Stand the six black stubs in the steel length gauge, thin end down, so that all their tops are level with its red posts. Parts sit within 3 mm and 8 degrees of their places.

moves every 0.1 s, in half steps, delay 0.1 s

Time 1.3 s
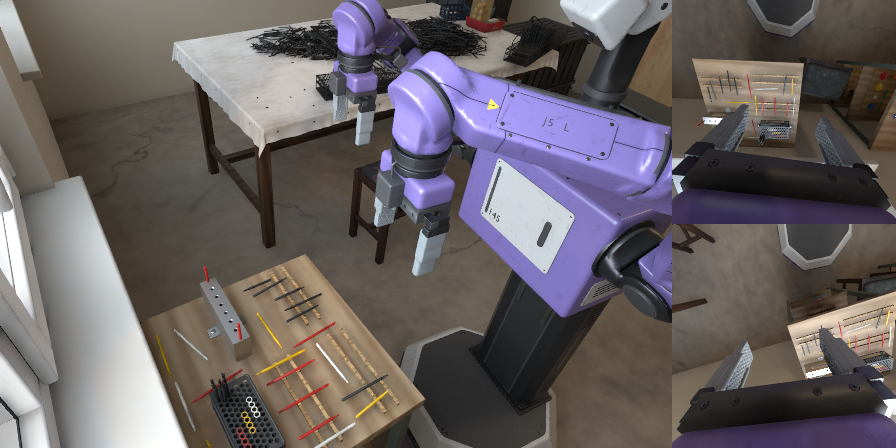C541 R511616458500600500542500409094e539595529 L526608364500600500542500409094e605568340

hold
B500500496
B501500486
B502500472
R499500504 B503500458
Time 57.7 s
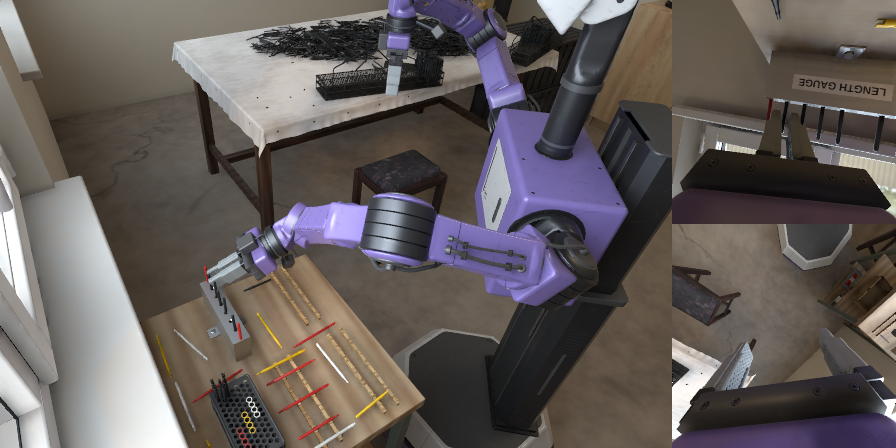C541 R538616516500600500484500401094e601595559 L442675405416544469535500406013e524601365

L521488507491506493500
L531486512472516480500e509480495
L534490517454528467500e510478499
L534496519436542455500e510476503
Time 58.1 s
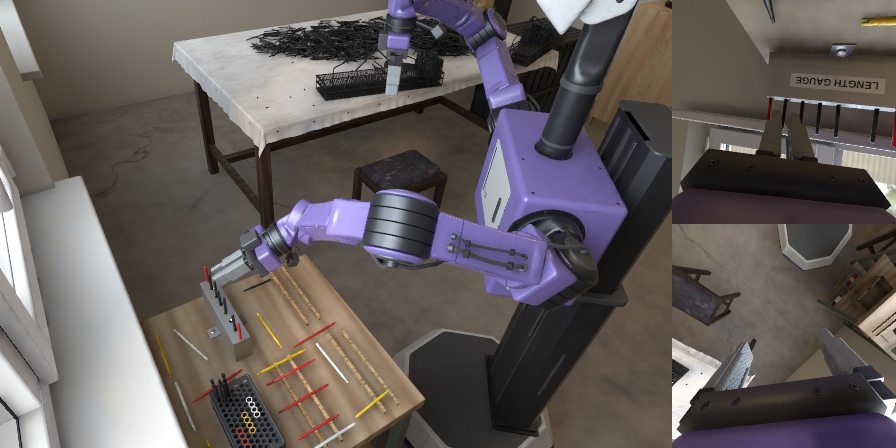C541 R538616516500600500484500401094e601595559 L445674406417546469531493405013e525599364

L532500519426550447509e511476508
L530502518423556443500e509480507
L530506518421562443500e505488505
L530506520425566443500e504492503
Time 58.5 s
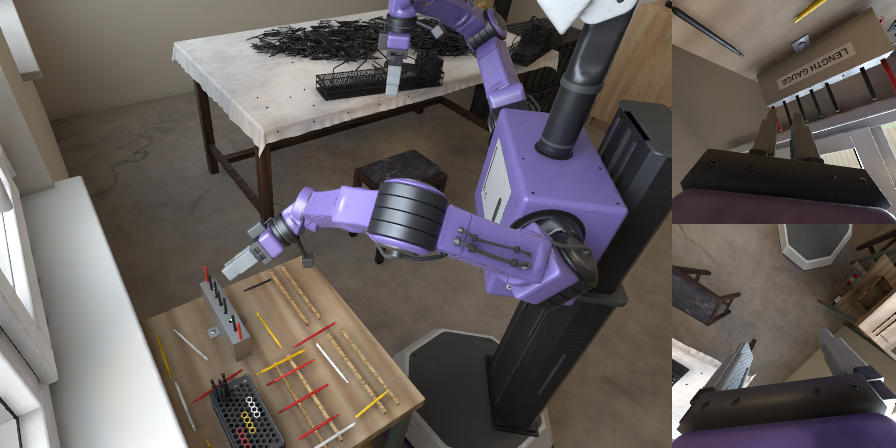C541 R538616516500600500484500401094e601595559 L451674409424557470498451413022e526595365

L529508522427570444500e502496502
L529510522429572442500e500502502
L527512522433574442500e496508501
L527514522435578445500e494512499
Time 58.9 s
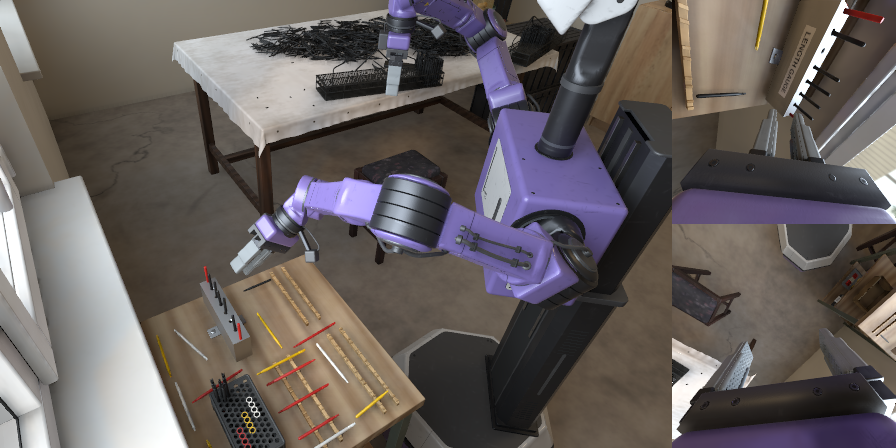C541 R538616515500600500484500401094e601595559 L455675412432567471454430446022e527594366

L525516522439582445500e492516497
L525518522443584446500e490520497
L523518521447586446500e488524496
L524520519449588447500e488526496
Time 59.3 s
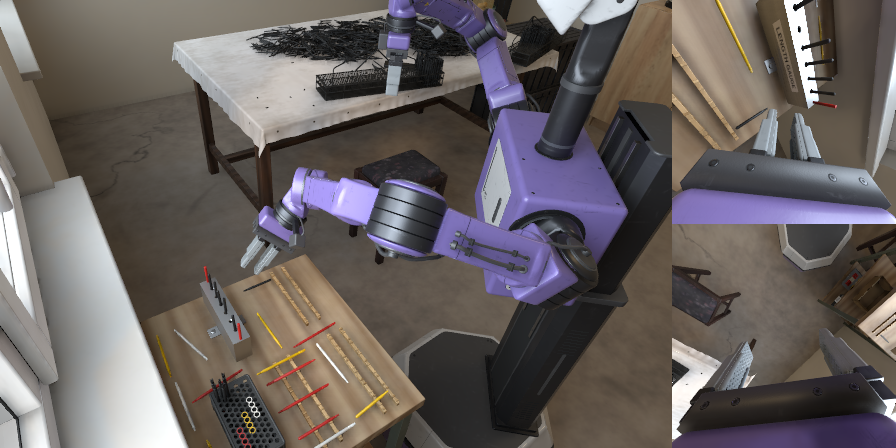C541 R538616515500600500484500401094e601595559 L460678417444578473417445510022e526597365

L522522519453590447500e488530498
L522526519460586452500e488532500
L518528519468578457500e488532502
L514530514476558468500e489528505
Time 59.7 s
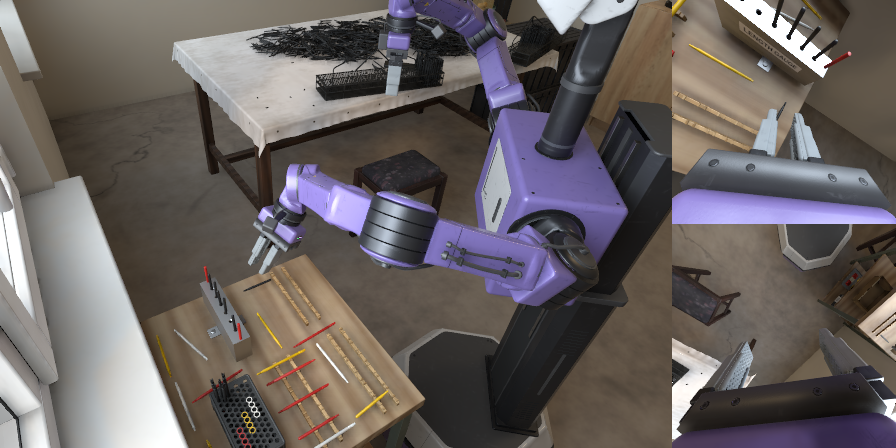C541 R538616516500600500484500401094e601595559 L464681420457587475425481564022e524602365

L509528509485538480500
L505520505
L504510503498508498500
hold
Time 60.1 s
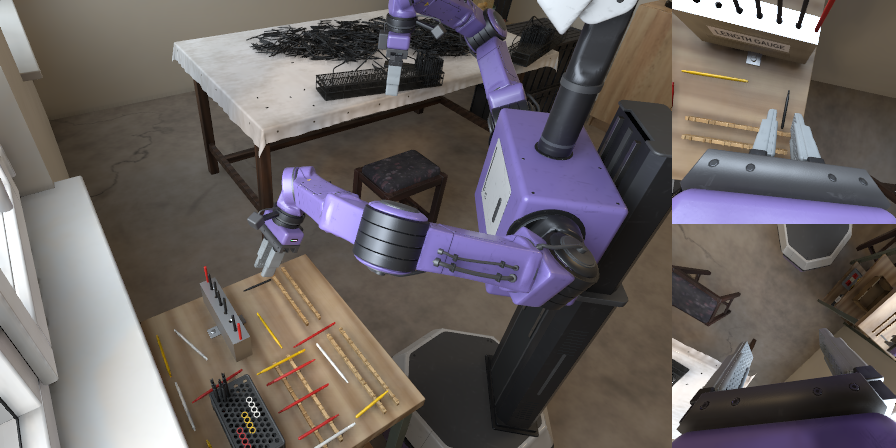C541 R538616516500600500484500401094e601595559 L466686422463590476444499583022e522606366

hold
hold
L498514502500500500496
L495528503
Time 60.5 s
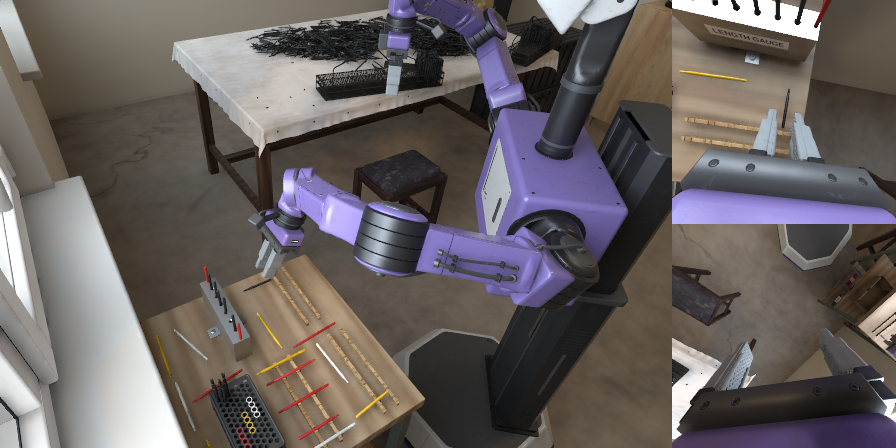C541 R538616515500600500484500401094e601595559 L466687422463590476446500584022e522606366

L495540503
L497542504
L500534502
L500524500
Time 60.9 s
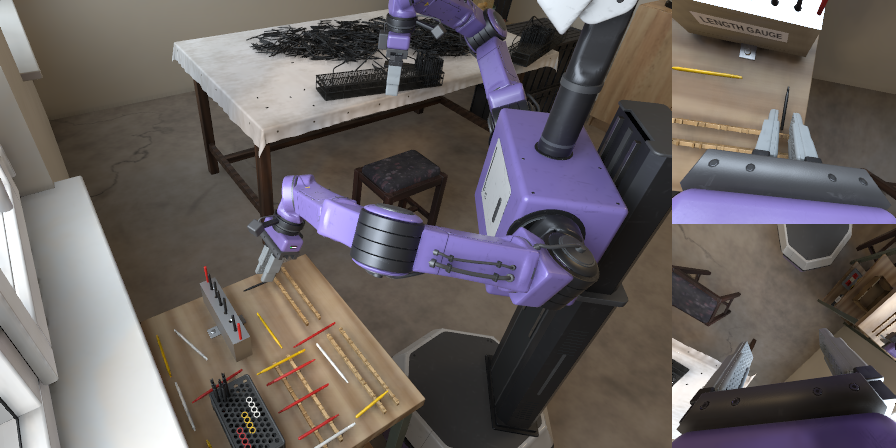C541 R538616516500600500484500401094e601595559 L466692423463590476446500584018e521609368

L500512500
hold
hold
hold
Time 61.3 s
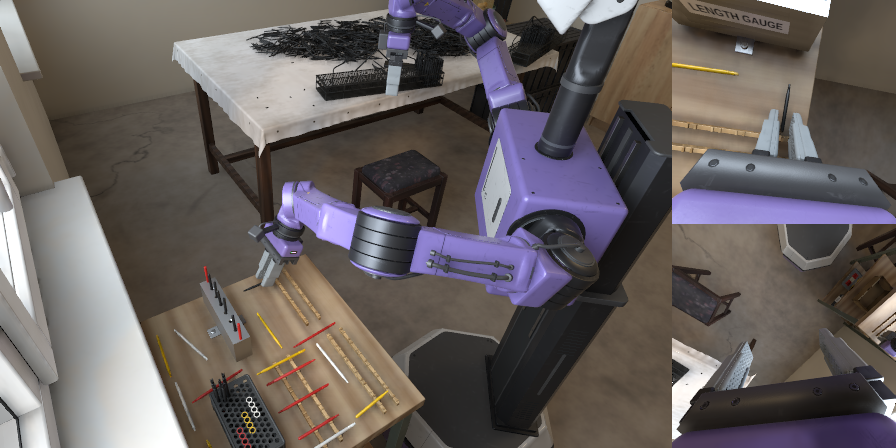C541 R538616516500600500484500401094e601595559 L466695423463590476446500584018e521610368

L500500500500498500482
hold
hold
hold
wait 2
